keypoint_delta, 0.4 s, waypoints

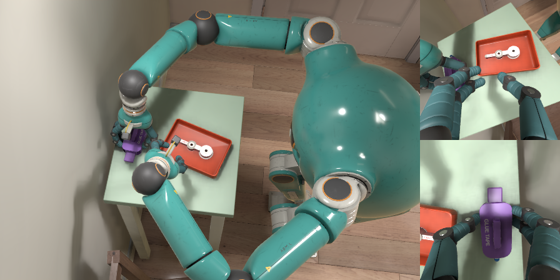R -167 1227 592, -6 98 -21, -98 -2 19, 49, tips 0 -23 144, 12 43 146, -12 43 146. L -64 1150 523, 15 78 60, 83 23 -51, 25, tips 0 22 149, 12 -24 147, -12 -16 146. Base. Camera 2059, 3 90 44, 100 -3 0

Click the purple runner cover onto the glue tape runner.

R500507500485500503514500497t500522492i500481498m500481498 L500500500504501498496499502t500500500i500500500m500500500 B500500500
